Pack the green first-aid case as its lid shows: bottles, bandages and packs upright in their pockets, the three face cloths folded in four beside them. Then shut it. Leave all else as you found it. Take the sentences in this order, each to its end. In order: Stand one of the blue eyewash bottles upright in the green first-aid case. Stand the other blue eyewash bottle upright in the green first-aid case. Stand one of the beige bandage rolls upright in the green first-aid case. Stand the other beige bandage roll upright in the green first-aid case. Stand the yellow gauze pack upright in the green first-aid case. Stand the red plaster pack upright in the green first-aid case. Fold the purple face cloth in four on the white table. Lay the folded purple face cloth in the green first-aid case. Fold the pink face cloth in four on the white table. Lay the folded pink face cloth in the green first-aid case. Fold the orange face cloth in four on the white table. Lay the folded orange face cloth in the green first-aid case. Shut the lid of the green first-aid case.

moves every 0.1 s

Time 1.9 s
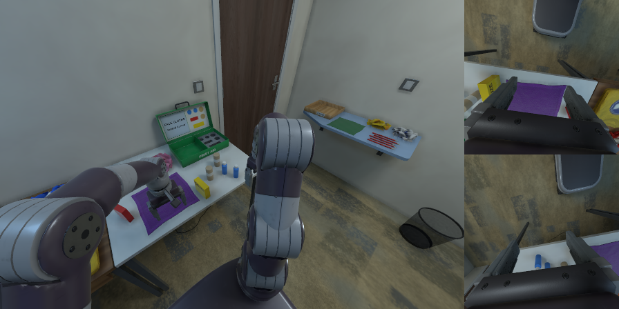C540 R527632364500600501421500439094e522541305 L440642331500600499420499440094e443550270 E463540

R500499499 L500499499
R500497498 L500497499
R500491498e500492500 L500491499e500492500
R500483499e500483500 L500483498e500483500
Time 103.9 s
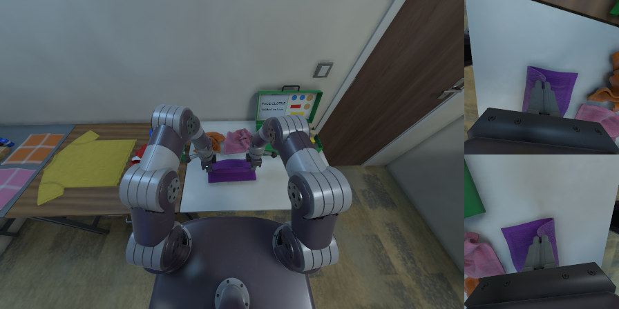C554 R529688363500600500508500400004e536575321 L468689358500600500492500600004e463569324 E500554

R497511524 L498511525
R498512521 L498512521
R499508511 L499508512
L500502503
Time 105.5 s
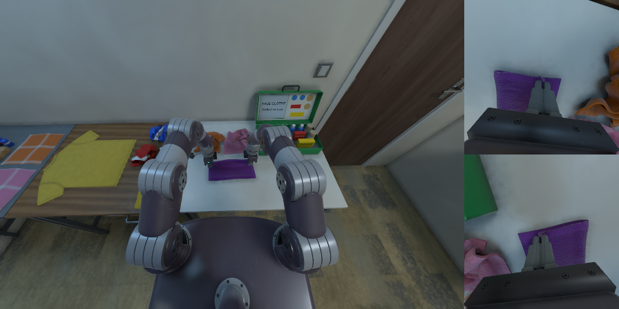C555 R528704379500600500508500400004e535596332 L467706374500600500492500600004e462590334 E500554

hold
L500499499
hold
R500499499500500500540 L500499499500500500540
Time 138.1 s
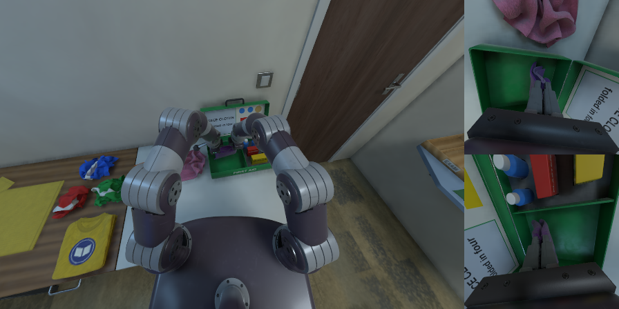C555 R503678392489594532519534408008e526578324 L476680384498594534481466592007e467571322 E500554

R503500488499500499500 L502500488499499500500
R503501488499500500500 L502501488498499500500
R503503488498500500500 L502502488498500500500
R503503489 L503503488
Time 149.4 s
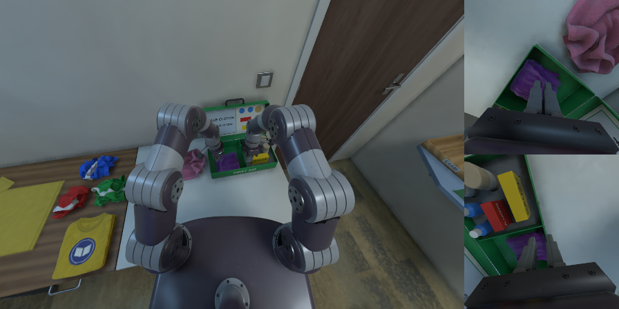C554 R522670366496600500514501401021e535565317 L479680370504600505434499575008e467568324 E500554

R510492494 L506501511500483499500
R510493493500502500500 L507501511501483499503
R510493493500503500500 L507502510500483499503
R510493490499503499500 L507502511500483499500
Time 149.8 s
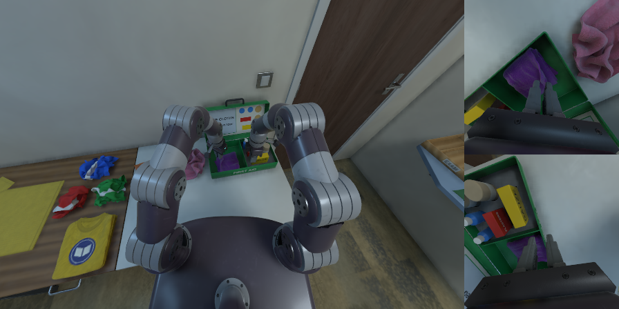C554 R527667363496600500510501400021e538561315 L482681375503600506417500556011e469572326 E500554

R509494489499503499500 L507503511501483500497
R507496488500503499500 L508505510501483500500
R506497487500503499500 L509508511500483500500
R506497487500504499500 L510511511500483500500
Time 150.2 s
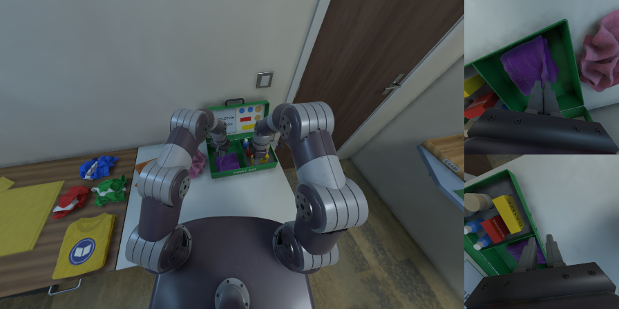C554 R530666359497600500505500400021e539558311 L485684380501600506405499532006e472577329 E500554

R506497487500504499500 L510512511501483501500
R506497486500503499500 L510512510501483501500
R506497486500503500500 L510511510501484500500
R505498486499503500500 L508514509501486500500
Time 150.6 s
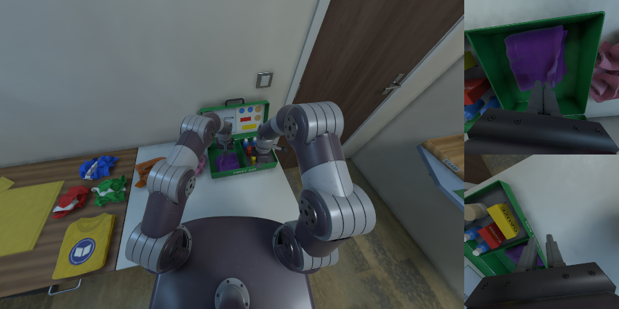C555 R533665353498600501500501400021e540555307 L490690385498600507400498507006e475585332 E500554

R505498486499503499500 L506518507500489500500
R505497487500504499500 L504519504500494500500
R506497487500504499500 L501519500
R506497486500503499500 L500519499501500500500
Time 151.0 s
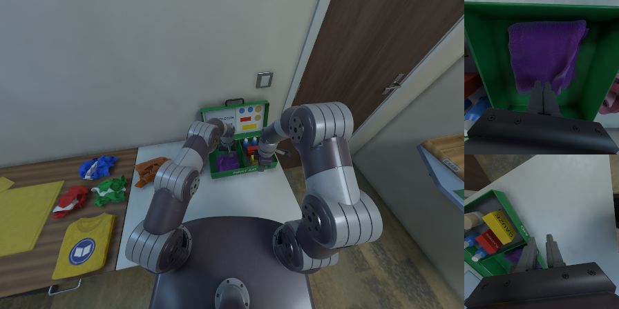C555 R535664347499600500494500400021e541553304 L492698387497600506400497496006e477594334 E500554

R505498487500503499500 L499517499
R503499492 L499510499
hold
R499499499 L500500499
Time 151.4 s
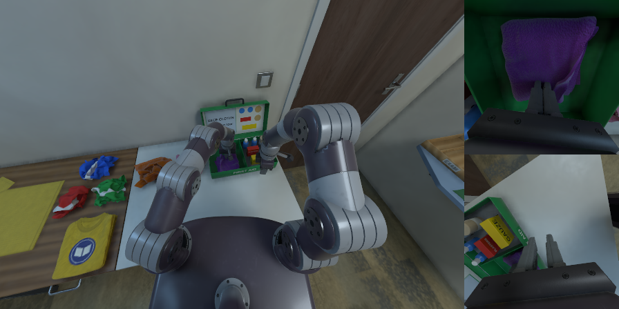C554 R537664344500600500491500400021e542552302 L492703388497600506400497496006e477598335 E500554

R499499499 L500499499500500500497
hold
L499499499500500500507
hold
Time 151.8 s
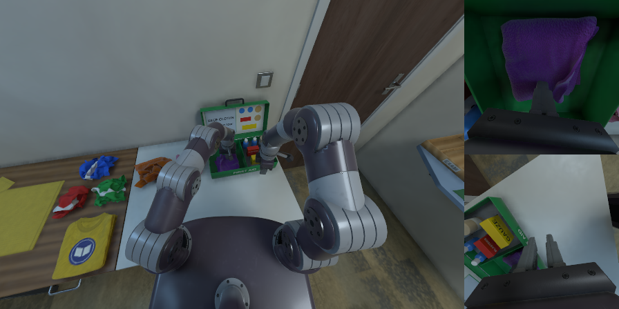C554 R537664344500600500491500400021e542552302 L492703388497600506400497496004e477598335 E500554

hold
L500500499
L500502499
L500502499
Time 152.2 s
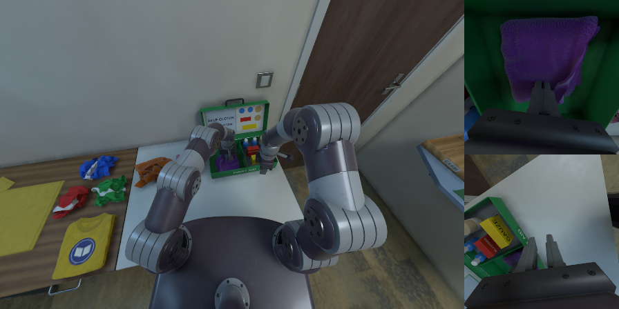C554 R537664344500600500491500400021e542552302 L492704387497600506400497496004e477599335 E500554

L500502499
L500502499
L500503499
hold
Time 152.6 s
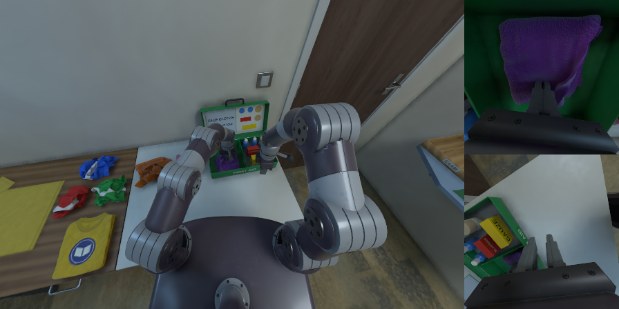C554 R537664344500600500491500400021e542552302 L492705388497600506400497496004e478600335 E500554

hold
hold
L495501498501500500520
L490501498
hold
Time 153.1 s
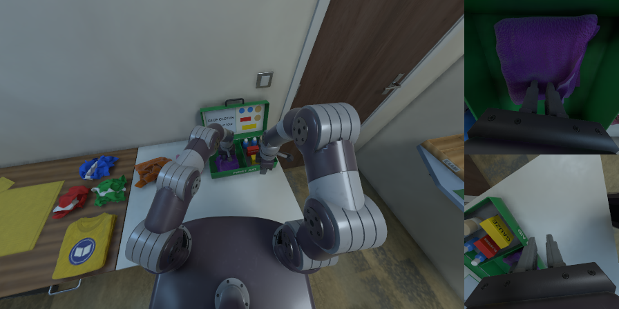C554 R537664344500600500492500400021e542552302 L490705387497600507400497496024e476599335 E500554

hold
L498501499
hold
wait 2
L494501499500500500520
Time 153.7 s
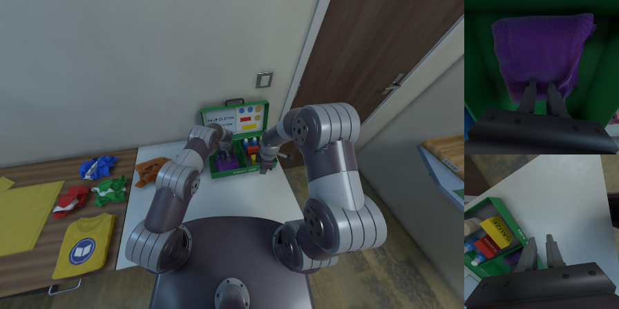C554 R537664344500600500491500400021e542552302 L489705388497600507400497496024e476599335 E500554

L490501498
L492501498
hold
hold
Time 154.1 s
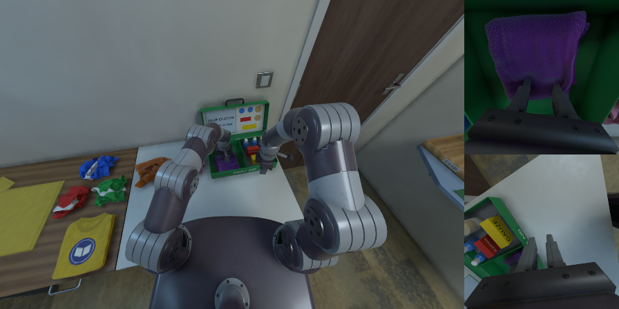C554 R537664344500600500491500400021e542552302 L487705387498600507400498496044e475598336 E500554

hold
hold
L493501499499500500521
L489500498
L492500498
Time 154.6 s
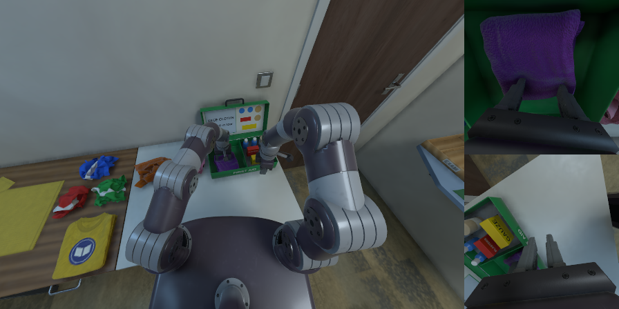C554 R537664344500600500492500400021e542552302 L485705387498600506400498496065e473598336 E500554

hold
hold
L499501499
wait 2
L498492499
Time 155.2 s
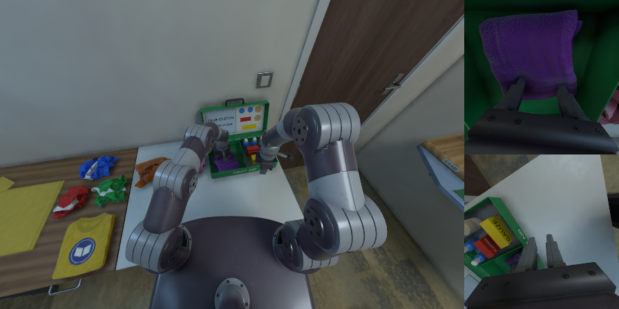C554 R537664344500600500491500400021e542552302 L484705387498600506400498496065e473598336 E500554

L498483499
L499476498
L499471497
L499466495
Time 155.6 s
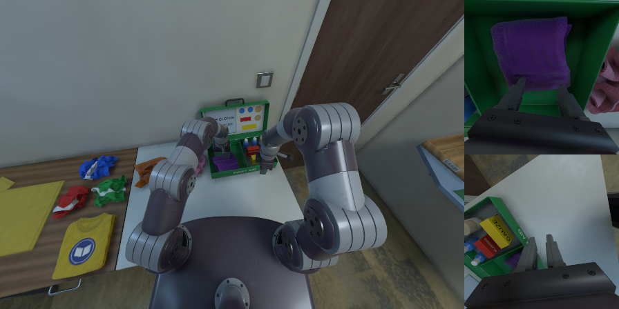C555 R537664344500600500491500400021e542552302 L484694386498600507400498496065e472586333 E500554

L498462494
L495460492
L489462489500501500500
L478471483500503500500
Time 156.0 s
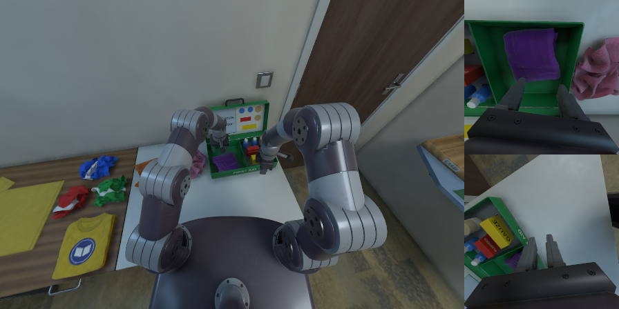C554 R537664344500600500492500400021e542552302 L482679384498600507400498497065e470575329 E500554

L467481478500504500500
L462485477500505500500
L461487476500505500500
L462488476500505500500
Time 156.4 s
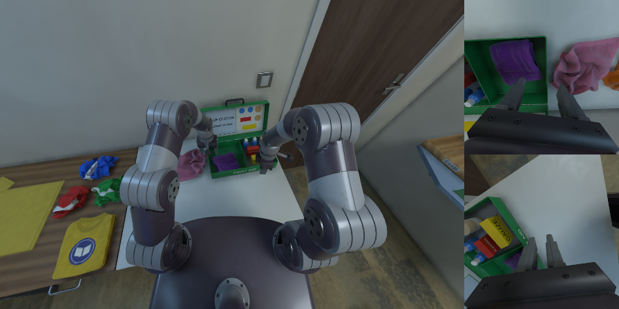C554 R537664344500600500492500400021e542552302 L467672374499600508400499504065e461564322 E500554

L462487476500506500500
L461487475500506500500
L461487476500505500500
L461487476500505500500
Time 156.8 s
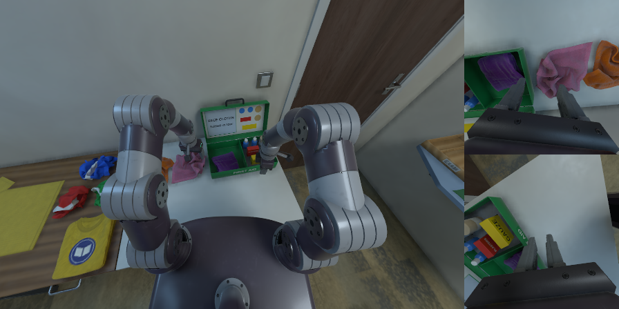C554 R537664344500600500492500400021e542552302 L450667364501600509401500512065e451555314 E500554

L464488478500505500500
L478493486
hold
L499499499
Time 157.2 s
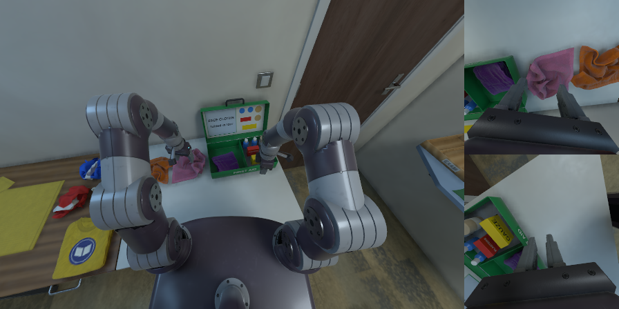C554 R537664345500600500491500400021e542552302 L441664358502600509401500517065e446552309 E500554

L500499499
B500501500
B497508503
B492520509
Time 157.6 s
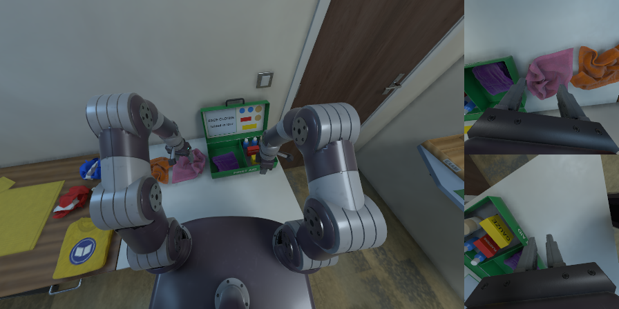C555 R536664344500600500492500400021e541552301 L440664358501600509401500517065e445552309 E500554

B487534516
B483545520
B481552523
B480553524
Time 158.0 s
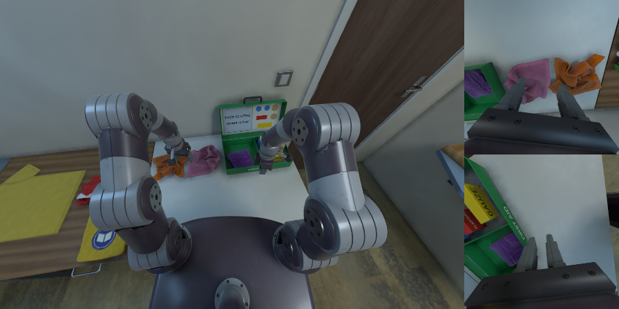C554 R537663344500600500492500400021e539552301 L441664358502600509401500517065e443552307 E500554

B481550522
B484542519
B489531514
B494516508
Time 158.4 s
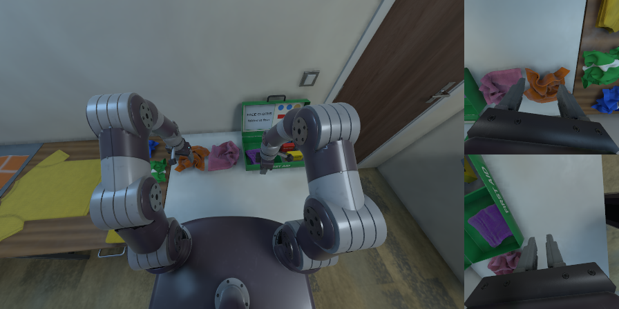C554 R538663345501600500492500400021e544552303 L442664358502600509401500517065e448552310 E500554

hold
hold
hold
hold
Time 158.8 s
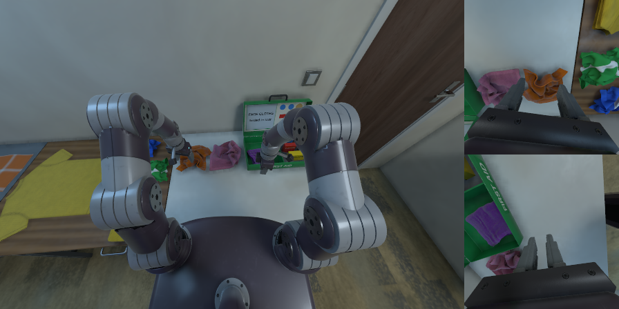C555 R537664344500600500491500400021e541552302 L440664358501600509401500517065e445552309 E500554

hold
hold
hold
hold
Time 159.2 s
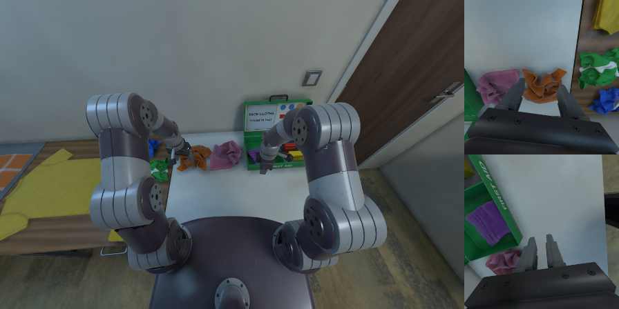C554 R537664344500600500491500400021e542552302 L441664358501600509401500517065e447552309 E500554

R496503507500500500509 L506503501500507501496
R489506514500499500500 L510507503499514501500
R487507517 L512510505499516501496
R487507517500499500500 L512510505499516501500
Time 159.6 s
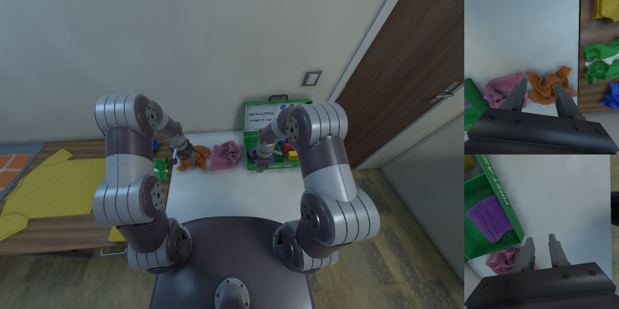C554 R533666350500600500492500400030e540555307 L444667360502600508406499533057e448554312 E500554

R488507516 L512508504500516501496
R488507516501499500500 L512508504500516500500
R488507516501498501500 L513508504499516500496
R488507517 L512509504499516501500
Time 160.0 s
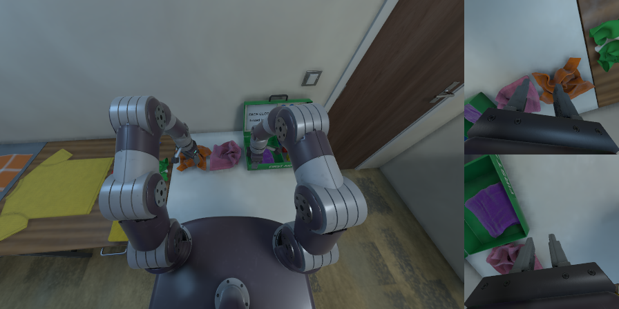C554 R528669357500600500495500400030e537560313 L449671362503600506416499555049e450558316 E500554

R488507517 L512509504500516501496
R488507517500499500500 L512509504500516501500
R488508516 L512508504500515501496
R488508515501499500500 L512508504499515501500
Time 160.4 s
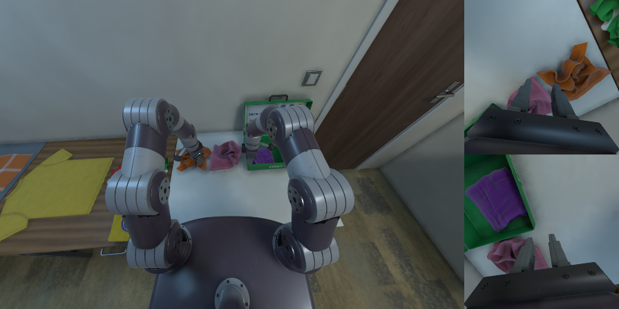C554 R522673365500600499496499400030e533566318 L454675364502600504432498573041e453561319 E500554

R490508512 L512509504499516501496
R491507510 L512509505500516501500
R492507509 L512509504500516501496
R492507509 L512508504499516500500
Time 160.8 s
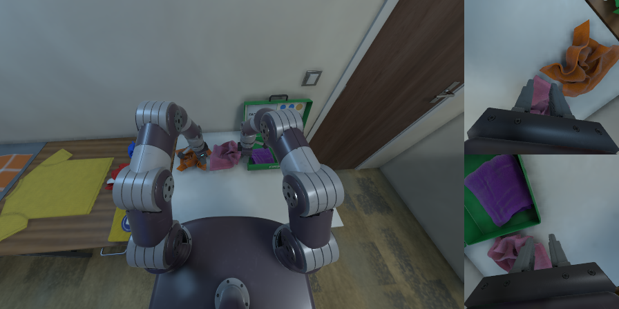C555 R518677370500600500496500400030e531571322 L460680366501600502452498588033e457566323 E500554

R492508509 L512508505499516500500
R492508509 L512509504500516501500
R492508508 L512509504500516501500
R493508508 L512508504500516501500
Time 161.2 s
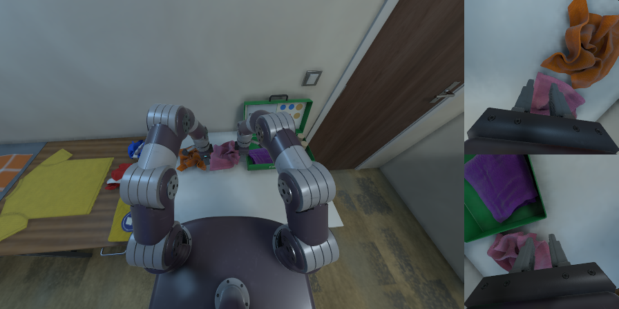C555 R514681374500600500496500400030e528577325 L465684368501600501475499597033e460570325 E500554

R493508508 L512508504500516501497
R493507508 L511508505500514501500
R495504505 L507505502500509500500
L503501500500503500500
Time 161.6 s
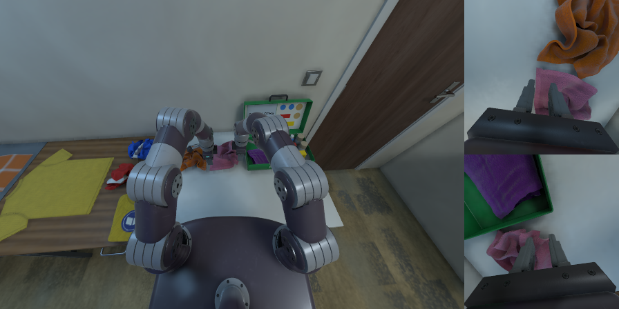C555 R511684378500600500496500400030e527581327 L469687370500600500495500600030e463574327 E500554

hold
hold
hold
hold
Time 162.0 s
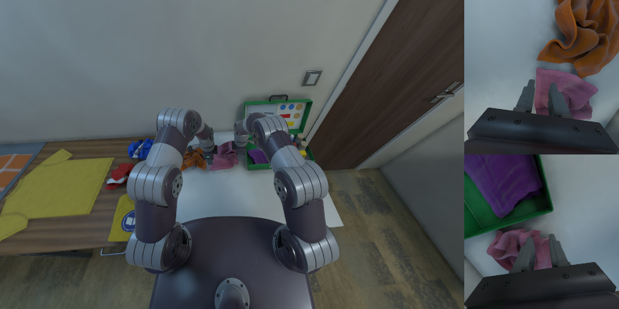C555 R511684378500600500496500400030e527581327 L469687370500600500495500600030e463574328 E500554

L500511500500499500500
L501523500500498500500
L501527501500498500500
L502526501501498500500
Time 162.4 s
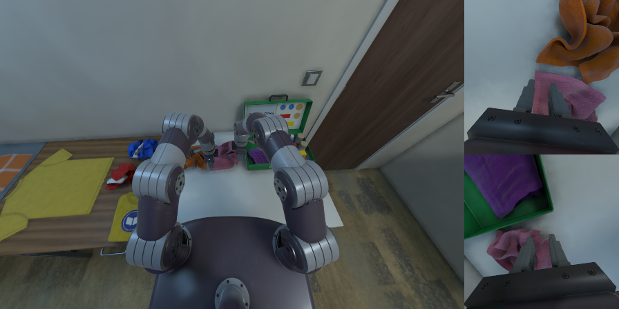C555 R511684378500600500496500400030e527581327 L469697371500600500492500600030e464581331 E500554

L501521500
L500516500
L500514499
L500512499
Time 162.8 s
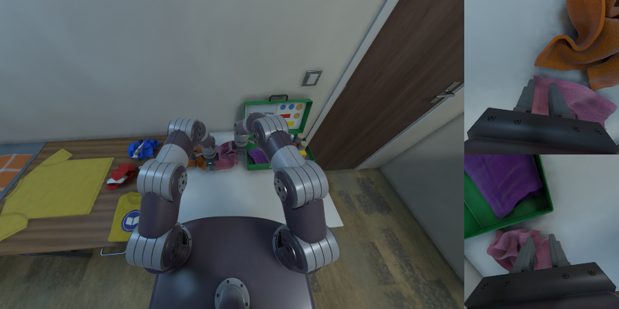C555 R511684378500600500496500400030e527581327 L470705371500600500492500600030e464588333 E500554

L500507499
hold
hold
hold
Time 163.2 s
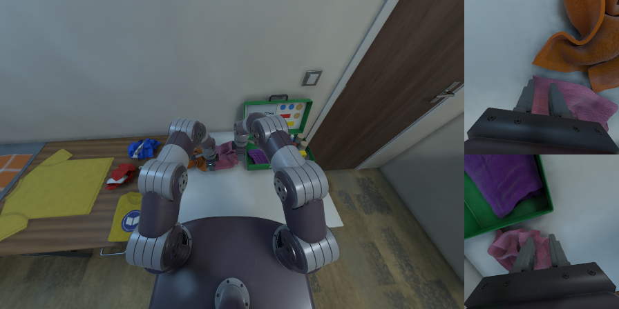C555 R511684378500600500496500400030e527581327 L469706371500600500492500600030e464589333 E500554

hold
hold
L501500500
L501502500
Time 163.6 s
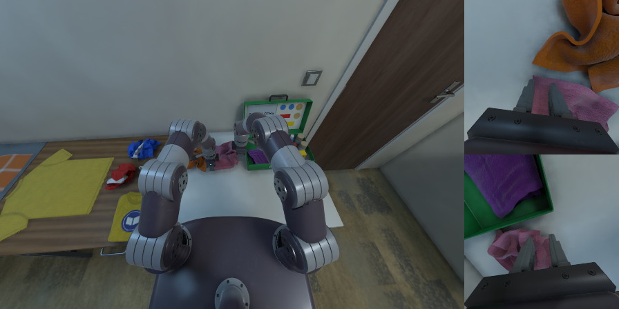C555 R511684378500600500496500400030e527581327 L470706371500600500492500600030e464589333 E500554

L500503499500499500500
L500503499
L500503499
L500502499
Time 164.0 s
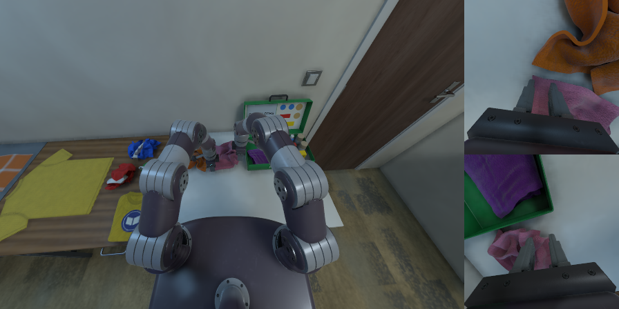C555 R511684378500600500496500400030e527581327 L470708371500600500491500600030e464591334 E500554

hold
L500500499
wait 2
L500499499500500500497
hold
L500500499
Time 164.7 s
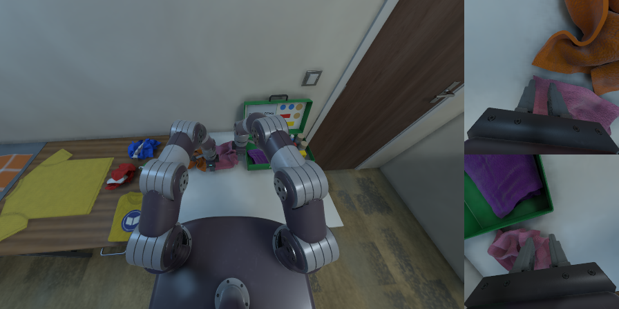C555 R511684378500600500496500400030e527581327 L470708371500600500491500600027e464591334 E500554

L500500499500500500497
hold
L501500499500500500497
hold
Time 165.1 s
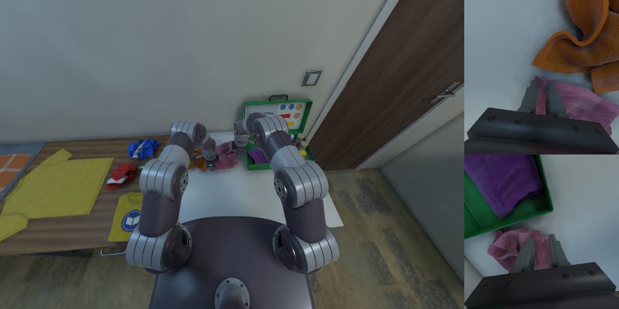C555 R511684378500600500496500400030e527581327 L470708371500600500491500600021e464591334 E500554

L500500499500500500497
hold
L500500499500500500497
hold
